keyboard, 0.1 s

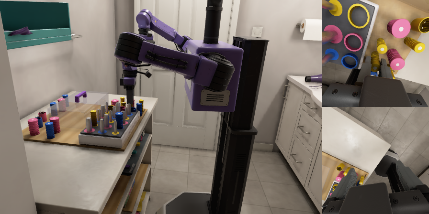R -90 204 1401, 0 100 0, 84 0 55, 94. L -137 380 1113, 0 100 0, 1 0 100, 22. Camera 1266, 1 34 94, 100 -4 0

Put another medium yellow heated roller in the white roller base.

L> a1 r18 s15 x8
